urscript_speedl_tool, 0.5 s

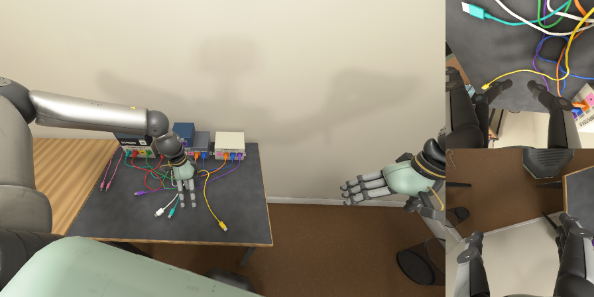R 413 427 195, 0 100 0, -97 0 26, 126, tips 0 -75 145, 23 74 147, 0 74 147, -23 74 147. L -113 608 348, 25 97 -7, 8 5 100, 25, tips 0 23 145, 23 -100 131, 0 -20 147, -23 -103 129. Base. Camera 702, 0 75 67, 100 0 0

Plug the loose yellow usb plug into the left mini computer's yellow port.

speedl(in_tool([0.000, -0.002, 0.001, 0.00, 0.00, 0.00]), a=5) # right
rq_move(0) # right
set_thumb([0.000, 0.000, 0.000]) # right
set_index([0.000, 0.000, 0.000]) # right
set_middle([0.000, 0.000, 0.000]) # right
set_ring([0.000, 0.000, 0.000]) # right
speedl(in_tool([-0.170, -0.165, 0.128, 0.30, 0.15, 1.49]), a=5) # left
rq_move(205) # left
set_thumb([0.000, 0.000, 0.000]) # left
set_index([0.000, 0.000, 0.000]) # left
set_middle([0.000, 0.000, 0.000]) # left
set_ring([0.000, 0.000, 0.000]) # left
set_base([0.000, 0.000, 0.000])
